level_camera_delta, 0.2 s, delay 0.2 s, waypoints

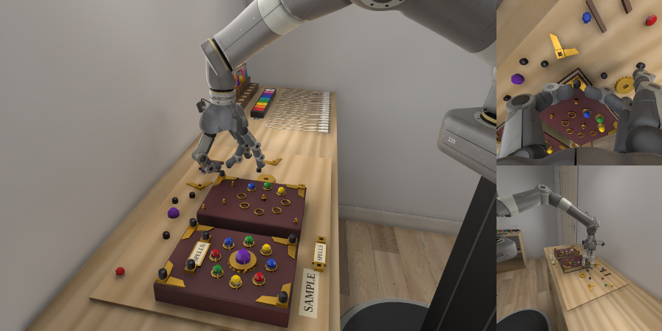R -52 422 774, 0 100 0, 79 0 61, 17, tips 0 -21 158, 30 102 174, 0 19 161, -30 98 174. Base. Camera 502, 1 47 88, 100 -3 0

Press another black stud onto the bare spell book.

R542480549500517500504t500499500i500521485m500502499r500525485 B500500500
